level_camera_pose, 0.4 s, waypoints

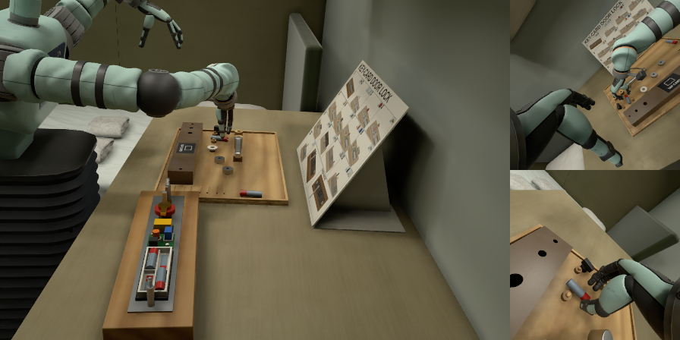R -63 470 1282, -1 100 0, 22 0 98, 25, tips 12 20 104, 20 58 105, 6 58 106. L -247 243 1331, 0 100 0, -99 0 -12, 81, tips 13 10 103, 18 -89 104, 3 -90 105. Base. Camera 1327, 2 41 91, 100 -5 0
R484617571499600500522500598025t500500500i500500500m500500500 L438561583500600500401500488081t500500500i500500500m500500500 B500500500

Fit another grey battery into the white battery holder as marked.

R484622570500600500523500597025
